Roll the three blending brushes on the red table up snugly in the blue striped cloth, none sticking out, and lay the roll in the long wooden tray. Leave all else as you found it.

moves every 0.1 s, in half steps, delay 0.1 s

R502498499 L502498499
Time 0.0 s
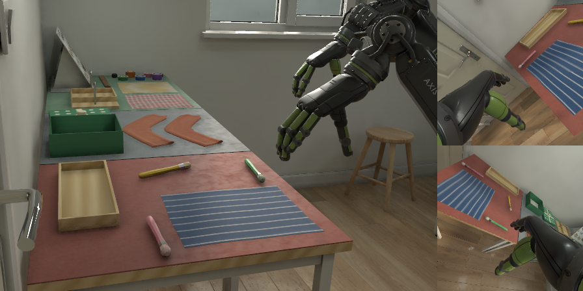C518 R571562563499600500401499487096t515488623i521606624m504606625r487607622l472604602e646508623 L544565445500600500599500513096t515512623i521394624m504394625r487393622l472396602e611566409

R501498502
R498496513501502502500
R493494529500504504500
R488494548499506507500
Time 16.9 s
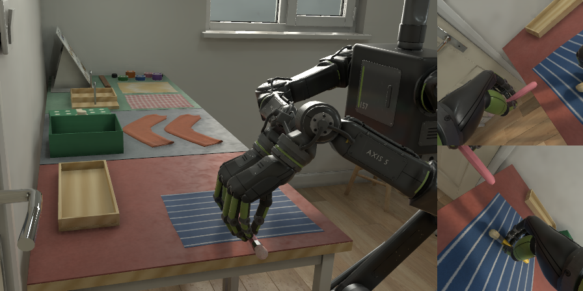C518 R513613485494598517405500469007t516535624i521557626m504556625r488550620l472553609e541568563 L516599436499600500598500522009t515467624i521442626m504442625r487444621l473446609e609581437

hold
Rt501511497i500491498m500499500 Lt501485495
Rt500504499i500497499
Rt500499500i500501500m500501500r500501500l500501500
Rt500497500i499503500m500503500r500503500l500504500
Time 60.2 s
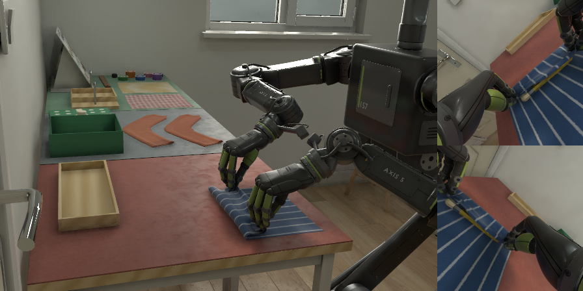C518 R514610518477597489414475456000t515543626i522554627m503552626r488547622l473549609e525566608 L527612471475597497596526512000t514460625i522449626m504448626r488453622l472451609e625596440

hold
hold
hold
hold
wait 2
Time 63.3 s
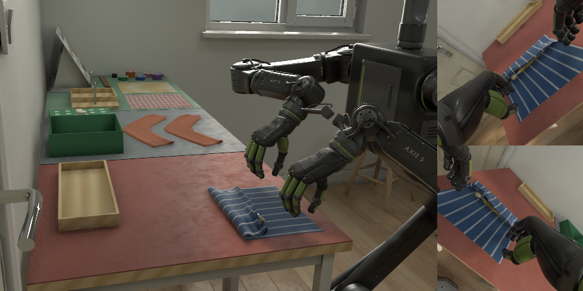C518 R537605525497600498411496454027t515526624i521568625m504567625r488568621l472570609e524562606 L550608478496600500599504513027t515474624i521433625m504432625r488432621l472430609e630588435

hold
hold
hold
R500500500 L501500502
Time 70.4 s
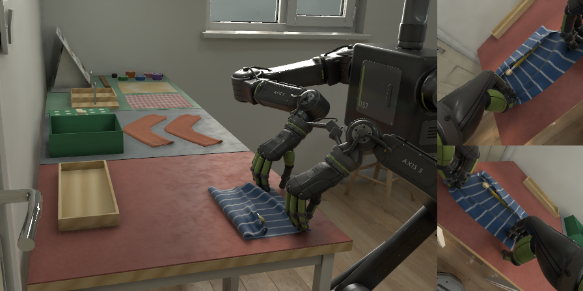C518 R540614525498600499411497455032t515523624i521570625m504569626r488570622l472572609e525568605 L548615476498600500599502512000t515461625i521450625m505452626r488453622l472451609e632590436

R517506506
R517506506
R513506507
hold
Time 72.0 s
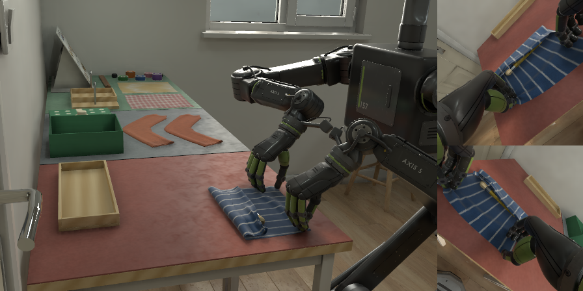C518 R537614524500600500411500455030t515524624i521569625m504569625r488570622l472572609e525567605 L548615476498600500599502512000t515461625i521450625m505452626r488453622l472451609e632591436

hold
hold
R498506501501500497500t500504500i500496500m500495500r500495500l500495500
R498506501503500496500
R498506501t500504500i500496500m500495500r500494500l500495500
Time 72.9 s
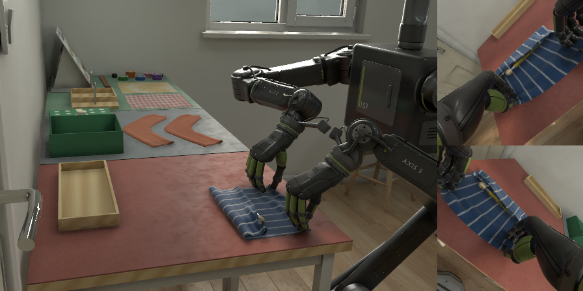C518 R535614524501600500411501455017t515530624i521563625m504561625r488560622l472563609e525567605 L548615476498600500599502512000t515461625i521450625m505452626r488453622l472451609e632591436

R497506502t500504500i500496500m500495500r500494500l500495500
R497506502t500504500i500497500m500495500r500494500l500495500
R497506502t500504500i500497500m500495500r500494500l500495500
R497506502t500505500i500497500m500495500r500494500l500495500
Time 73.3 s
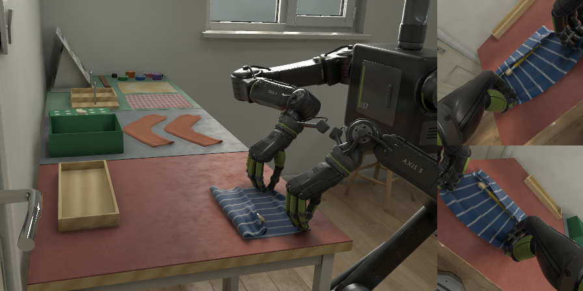C518 R535614524501600501411501455007t515534624i521558625m504555625r488553622l472557609e525567605 L548615476498600500599502512000t515461625i521450625m505452626r488453622l472451609e632591436

R496506500t500505500i500497501m500495500r500495499l500495500
Rt500506500i500497501m500495500l500495500
R497508502t500506500i500496500m500495500
R497508502t500507500i500495500
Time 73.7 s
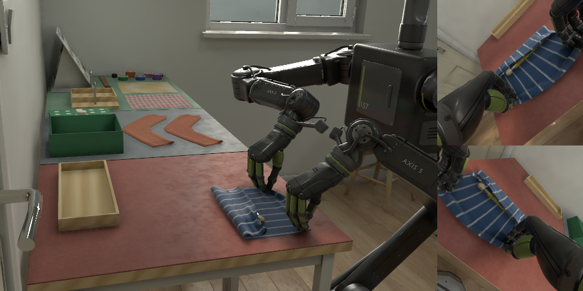C518 R534614523501600501411501455000t515538625i521553626m504549626r488547621l472551609e525567605 L548615477497600500599502512000t515461625i521450625m505452626r488453622l472451609e632591436

Rt500509499i500495499
Ri500495499
Rt501511497i500497499m500497499
Rt501516495i499495498m500495498
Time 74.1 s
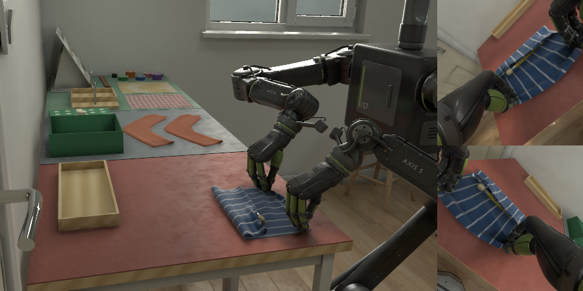C518 R534614523501600501411501455000t515539626i521550625m504548626r488547621l472549609e525567605 L548615477497600500599503512000t515461625i521450625m505452626r488453622l472451609e632591436

Rt502520493i499493497m501494497
Rt502519493m501495497
Rt502519493
Ri499495498
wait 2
R499498503i500495498
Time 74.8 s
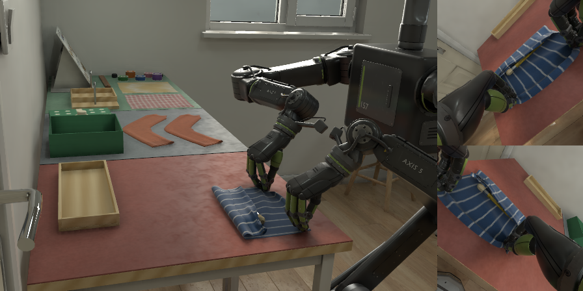C518 R534614523501600501411501455000t514541626i520547625m504548626r488547621l472549609e525567605 L548615477497600500599503512000t515461625i521450625m505452626r488453622l472451609e632591436

R501486502t502511496i501503501m500501499r499505501l499505501
R499476503498500501500t502495499i500511502m500512501r500511501l499511501e497482499
R499474503497500504500t503486499i501519500m499521500r499523502l499517500
R499482503t502483500i501517500m500517500r500517501l501516499
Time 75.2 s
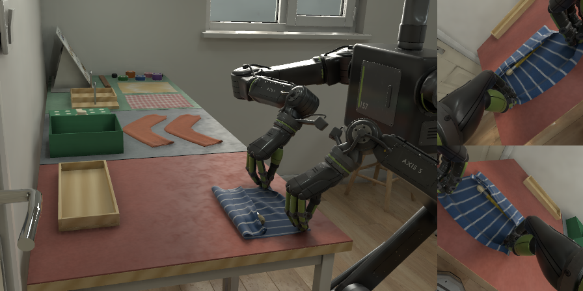C518 R534611523501600501411501455000t513542625i521551626m504550625r487552622l471554610e525565605 L548615476498600500599502512000t515461625i521450625m505452626r488453622l472451609e632591436

Ri500512498m500510499r500510499
hold
hold
Rl500501500
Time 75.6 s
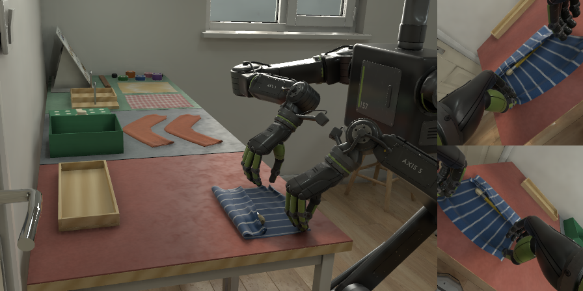C518 R533609523500600500411500455027t515526624i521568625m504568625r487569622l472570609e525564605 L548615476498600500599502512000t515461625i521450625m505452626r488453622l472451609e632591436

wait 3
R498500501
hold
hold
R501498502
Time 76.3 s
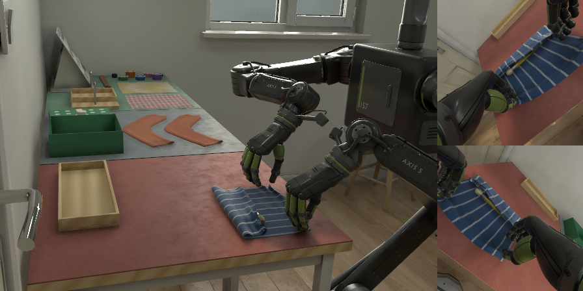C518 R533609523500600500411500455028t515525625i521568625m504568625r487569622l472571609e525564605 L548615476498600500599502512000t515461625i521450625m505452626r488453622l472451609e632591436

R504500503t500497500i500504500m500504500r501504500l500504500
R511502503
R512508505499498498500t500497500
R508514502
R502520503
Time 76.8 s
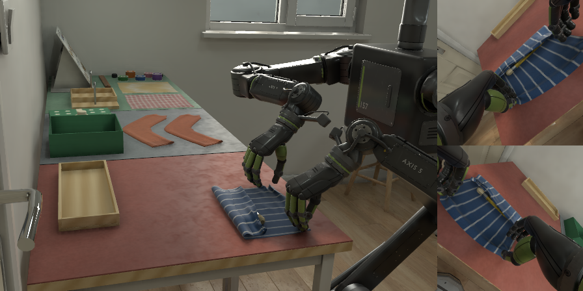C518 R535610523500600500411500455035t515522624i521572625m504572625r488573622l472574609e525565605 L548615476498600500599502512000t515461625i521450625m505452626r488453622l472451609e632591436

R501522502
R499516503
R501506502
hold
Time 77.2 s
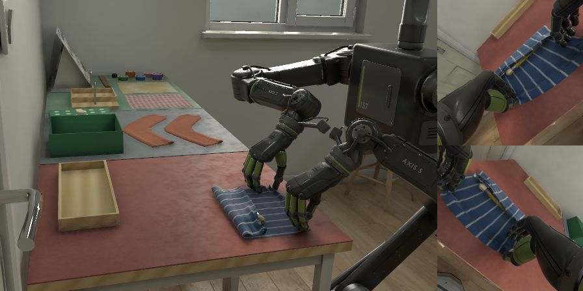C518 R535614523500600500411500454035t515522624i521572625m504572625r488573622l472575609e525567606 L548615477498600500599502512000t515461625i521450625m505452626r488453622l472451609e632591436

hold
R499506503502500499500t500506500i500496500m500496500r500495500l500495500
R498506501
R496506500503500496500m500496501r500495500l500495500
R493506499t500506499i500496500m500496500r500495500l500495500
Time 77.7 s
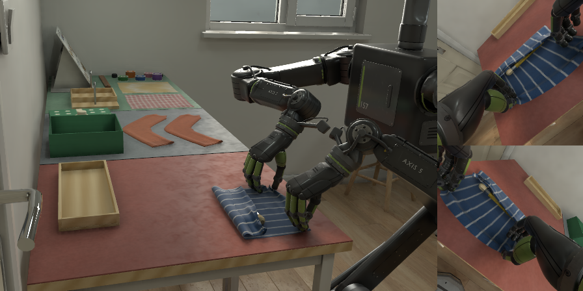C518 R535614523501600500411500454030t515524625i521569625m504569625r488569622l472570609e525567605 L548615477497600500599503512000t515461625i521450625m505452626r488453622l472451609e632591436

Rt500506499m500495500r500495500l500495500
R497506502500500500500t500504500i500498501m500496501r500495500l501494500
R497506502i500498501m500496501r500495500l501494500
R497506502t500503500i500497500m500496500r500495500l500495500
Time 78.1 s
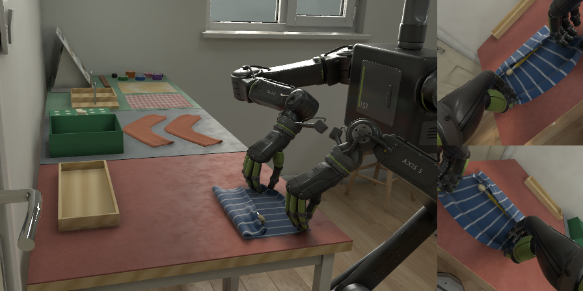C518 R533614523501600500411501454018t515531624i521563625m504562625r488563622l472564609e525567605 L548615476498600500599502512000t515461625i521450625m505452626r488453622l472451609e632591436

R496506500t500504500i500496500m500495500r500495500l500495500
R496506500t500504500m500495500r500495500l500495500
R495506503t500505500i500497501m500495500r500495500l500495500
R495506503t500506500i500497501m500495500r500495500l500495500
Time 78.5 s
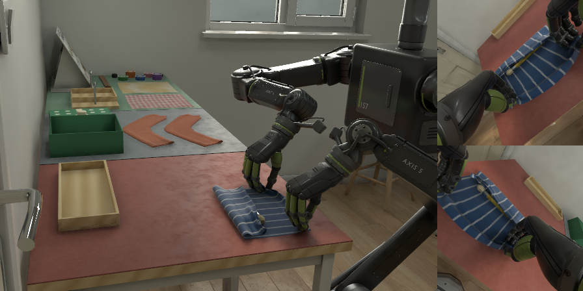C518 R533614522501600500411501454010t515532625i521559625m504557625r488556622l472557609e525567605 L548615477497600500599502512000t515461625i521450625m505452626r488453622l472451609e632591436

R494506501t500506500i500496500m500495500r500495500l500495500
R496508500t500506500i500495500m500495500r500495500l500494500
R496508500t500506500i500495500m500495500r500495500
R494508501t500508499i500495500m500495500
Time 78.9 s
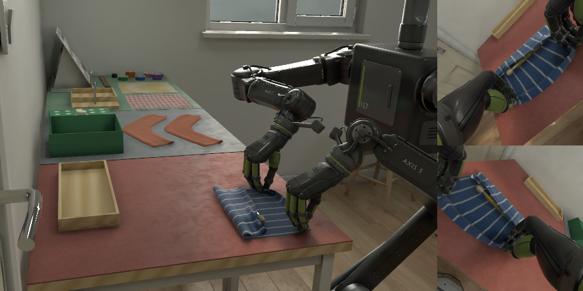C518 R532614522501600500411501454000t515537625i521554626m504551625r488550622l472550610e525567605 L548615477497600500599503512000t515461625i521450625m505452626r488453622l472451609e632591436

Rt500510499i500494499
Rt500510498i500497499m501498499
Rt501515496i499494498m501496498
Rt501523493i499490496m501494497
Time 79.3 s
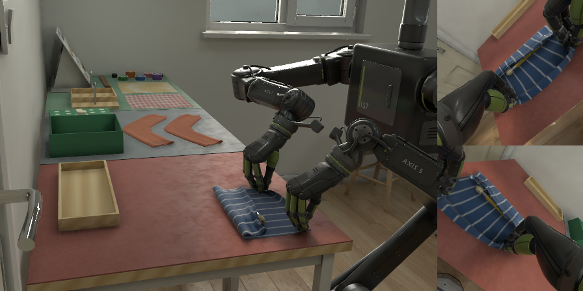C518 R531614522502600500411501454000t515537627i521551626m504549626r488547622l472549609e525567605 L548615477497600500599503512000t515461625i521450625m505452626r488453622l472451609e632591436

Rt502525492i499489496
hold
hold
hold
R498490501 L499490503
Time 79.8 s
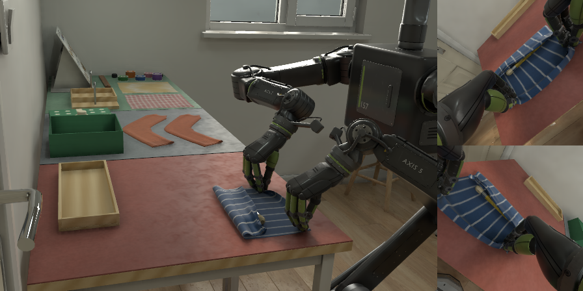C518 R531614522501600500411501454000t515538627i522551626m504549626r488547622l472549609e525567605 L548615477497600500599503512000t515461625i521450625m505452626r488453622l472451609e632591436

R496472500e496478497 L498474501
R484456495 L488462500501500497500
R476452495 L483458498500500496500
R483468498 L478456498500500496500
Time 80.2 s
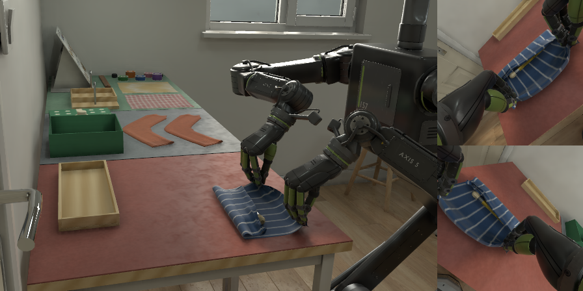C518 R529607521501600500411501454000t515538626i522551626m504550627r488547622l472549609e525563605 L546610476499600501599501512000t515461625i521449625m505452626r488453622l472451609e629589436

L478460498500500496500
L487474498
hold
hold
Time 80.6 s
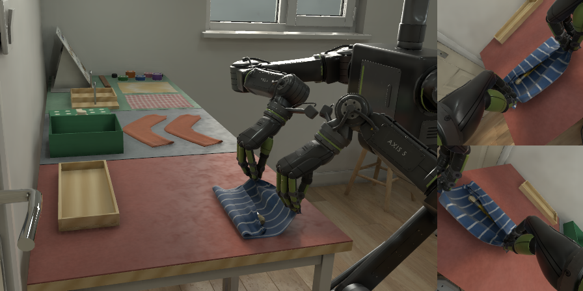C518 R527605520502600500411502454000t515538626i522551626m504550627r488547622l472549609e524561605 L542603475502600501599498512000t515461625i521449625m505452626r488453622l472451609e621588437

hold
hold
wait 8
R498496501 L497496502
R481486495503502496500 L480484497499500498500
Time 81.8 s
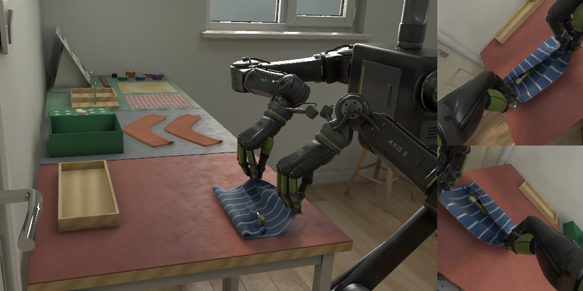C518 R527605520501600500411501454000t515538626i522551626m504550627r488547622l472549609e524561605 L543603475502600501599498512000t515461625i521449625m505452626r488453622l472451609e621588437

R459476488505502493500 L461472492499500494500
R448478485505500488500 L450470489500500491500
R447488486506500485500 L448476488500500491500
R448500488509500483500 L447486486500500488500
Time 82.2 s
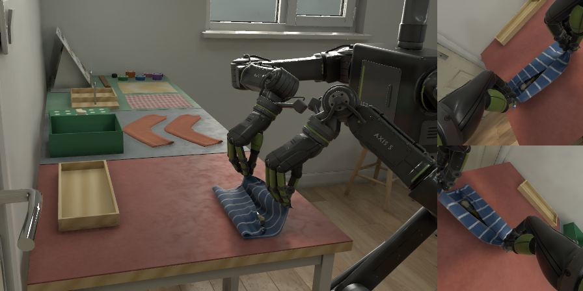C518 R520602518507600503411508455000t515538626i522551626m504550627r488547622l472549609e524559603 L535599473506600501599494512000t515461625i521449625m505452626r488453622l472451609e612587438

R452510488510500481500 L449498487501500486500
R456516488508500482500e503496469 L452510488501500486500
R462520489509500483500 L455518489501500486500
R468520493507500484500 L460524490501500486500
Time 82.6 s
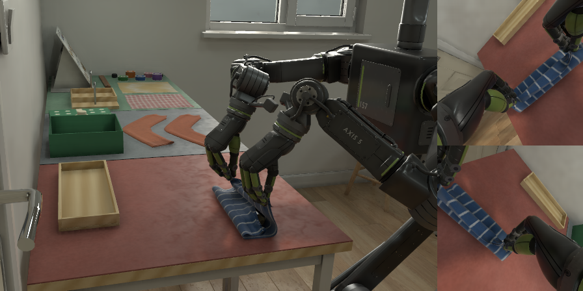C518 R510604515521597511413523456000t515539626i522551626m504550627r488547622l472549609e525558598 L524599470516599502598484512000t515461625i521449625m505452626r488453622l472451609e600584443

R475520496506500485500 L468526493501500486500
R486512499504500491500 L475528496500500488500
R496502500 L479528496501500490500
L482528496500500488500
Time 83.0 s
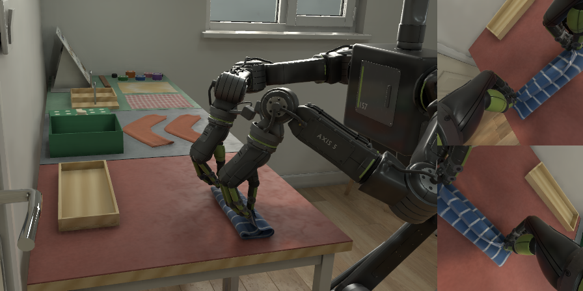C518 R504608513531594516417535457000t515539626i522551626m504550627r488547622l472549609e526559592 L517605468527596503596473511000t515461625i521449626m505452626r488453622l472451609e592583447

L485526497500500491500
L491516500500500496500
hold
hold
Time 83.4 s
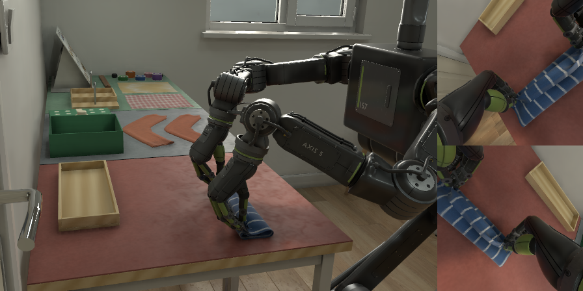C518 R504608513531594516416535457000t515539626i522551626m504550627r488547622l472549609e526559592 L514611467534594504593466511000t515461625i521449626m505452626r488453622l472451609e589583450

hold
hold
hold
hold
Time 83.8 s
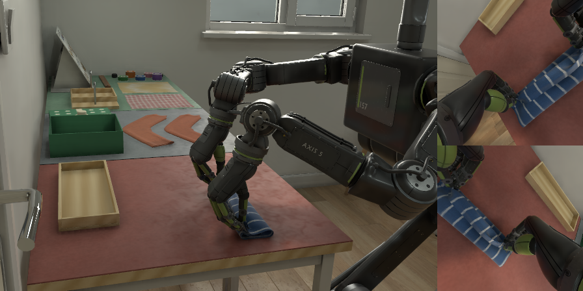C518 R504608513531594516416535457000t515539626i522551626m504550627r488547622l472549609e526559592 L514611467534594504593466511000t515461625i521449626m505452626r488453622l472451609e589583450

hold
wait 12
L501498502
hold
hold
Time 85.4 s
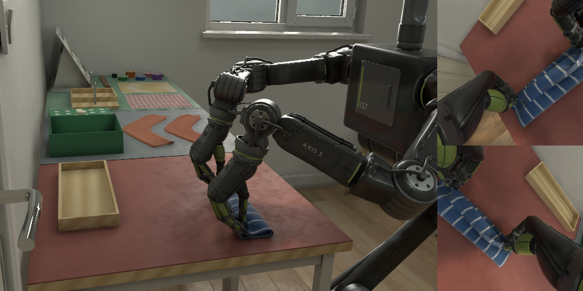C518 R504608513531594516416535457000t515539626i522551626m504550627r488547622l472549609e526559592 L514611467534594504593466511000t515461625i521449626m505452626r488453622l472451609e589583450

hold
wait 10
R498498501t501521493i499490496m500495497r499501500l500501500 L497496499t501486495i499508497m500504497r500499500l500499500
R493496499t500508497i499502500m500504498r499508500l499507501 L493496499t500497498i500499500m499495499r499492500l499495500
R491496500t500493498i499512500m500515500r500514500l499518501 L491496500t500509499i500489500m499487500r499482500l499484501
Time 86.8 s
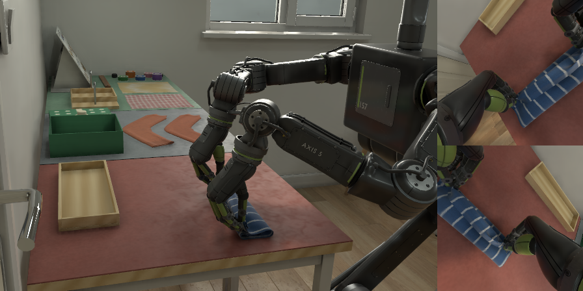C518 R504608513531594516416535457000t515539626i522551626m503550627r487548622l472550609e526559592 L513611466534594504593466511000t515460625i521449626m504451626r488452622l472451609e589583450

R491494500t500486498i499516500m501516499r500516500l500518500 L491492500t500515500i500483501m500484500r499478502l499482500
R493486499498500505500t500484498i500517499m500514499r501510499l501513499 L490478499498498505500t500515500i500483500m500488499r501486500l500487500
R492474498494500510500t500490499i500510499m500507499r500509500l501506499 L490464499498498513500t500508500i500491499m500490499l501493499
R493464499493500516500t500497500l501504499 L495456498498500517500i500497499l501495500
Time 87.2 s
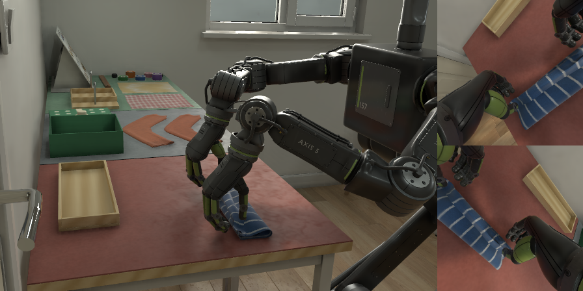C518 R502606512529595515416532457027t515526624i521568626m504567625r488564621l472569610e526558591 L511608466531595504594469512025t515474624i521432626m504436625r487431622l471433610e587582450

R497462504492502518500 L504456503497500520500m500497501
R518474511489500522500i500499500 L530470508497500523500
R539488520488500523500 L557488516496500525500
R559500527487500526500 L577500519497500527500
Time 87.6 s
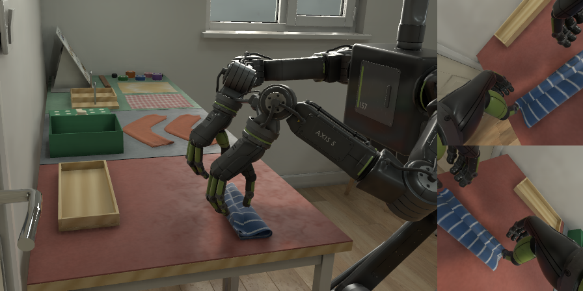C518 R502600513514599508412516456029t515525624i521569625m504569625r487569622l473572609e525556596 L514601466516599501598484512029t515475624i521431625m504431626r488431622l472429610e592582447

R564504528487500526500e496508546 L580502520499500526500e594524463
R543506519491500517500e499504526 L552502515500500516500
R516502507 L518500508
hold
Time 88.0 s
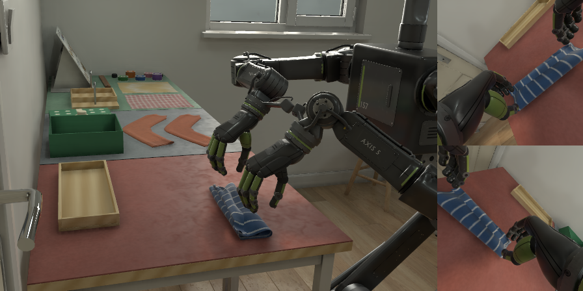C518 R512601517499600500410499456029t515525624i521568625m504569625r487569622l473572609e524557605 L526602470500600500599500513029t515475624i521431625m504431626r488431622l472429610e609587440

hold
hold
hold
R504496503
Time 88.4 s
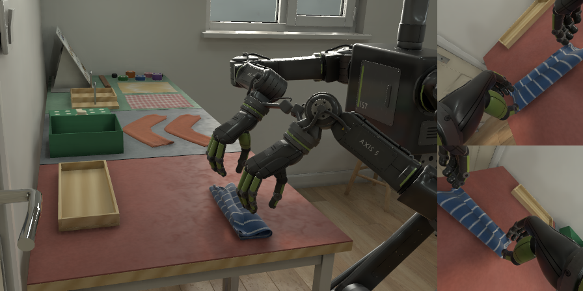C518 R512601517500600500410500455029t515525624i521568625m504569625r487569622l473572609e524557605 L526602470501600500599499512029t515475624i521431625m504431626r488431622l472429610e609587440

R504496503 L503496501
hold
hold
hold
R506504506t500503500i500499500r500499500l500499500 L497506504t500508500i500492500m500492499r500492500l500492500
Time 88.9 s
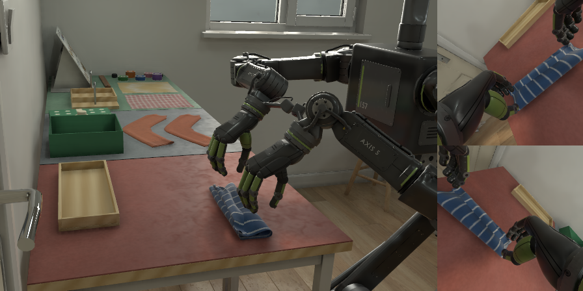C518 R512601517500600500410500455029t515525624i521568625m504569625r487569622l473572609e524557605 L526602469501600500599499512029t515475624i521431625m504431626r488431622l472429610e610587440

R510512510499498498500t500507499i500497500m500499500 L496514505
R510518510t500502500i500499500 L497520506498500501500i500494500m500494500
R507520508t500498500 L498520505
R503522505i500501500 L499522503
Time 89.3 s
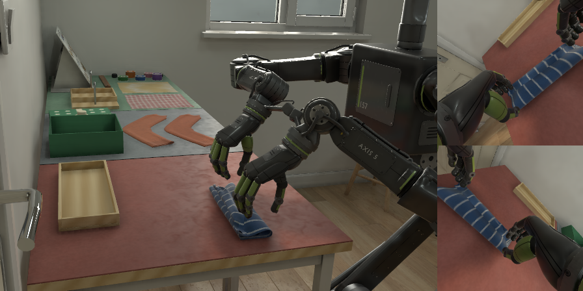C518 R514604519500600500411500455024t515529624i521567625m504568625r487568622l473571609e524559607 L525605470500600499599500512044t515483624i521423625m504424625r488423622l472421610e610588440

R502526503 L501524502
R502526503 L501526502
R502526503 L501526502
R501526502 L501524502
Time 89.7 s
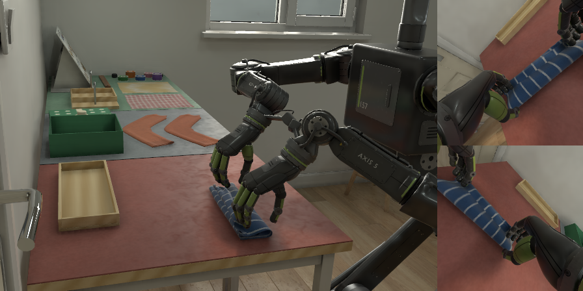C518 R514610519500600500411500455027t515526624i521567625m504568625r487568622l473571609e524562607 L525611470500600499599500513045t515483624i521423625m504424625r488423622l472421610e612591441

R501524502 L502522503
R501514502 L501512502
L501502502
hold
